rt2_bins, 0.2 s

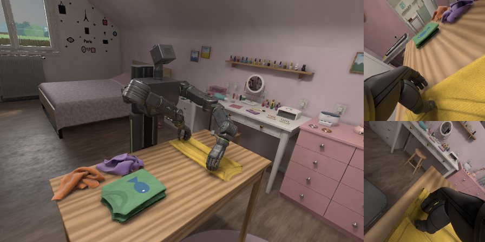R 322 8 827, 0 -9 -100, 1 100 -9, 28, tips 13 19 104, 17 60 105, 3 60 105, -11 60 102, -23 61 92. L 632 -72 832, 0 0 -100, -17 99 0, 34, tips 12 -16 104, 18 -62 105, 3 -63 105, -10 -63 102, -23 -64 92. Base. Camera 1100 -755 1387, -67 64 -37, 67 74 8

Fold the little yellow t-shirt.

0 130 120 137 131 129 122 166 128 128 128 128 128 128 128 128 128 128 128 128 128 128 128 127 127 137 128 129 140 147 128 128 128 128 128 128 128 128 128 128 128 128 128 128 128 128 128 128
